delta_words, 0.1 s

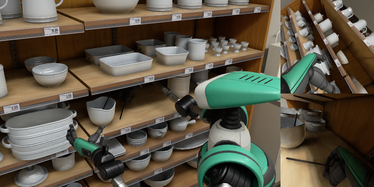R -89 741 1529, -17 86 -47, -97 -7 22, 0, tips 18 36 106, 19 51 108, 6 44 66, -10 41 59, -21 40 53. L -194 548 922, -3 -17 99, 100 -2 2, 96, tips 15 12 123, 21 -106 124, 4 -106 125, -13 -107 122, -28 -104 102. Camera 760, 0 40 92, 100 -1 0

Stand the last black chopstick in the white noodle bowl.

R right 17 up 20 away 9 cw 5 tipleft 9t500503499i500498499m500500502r500501501l500500501 L right 1 tipaway 0
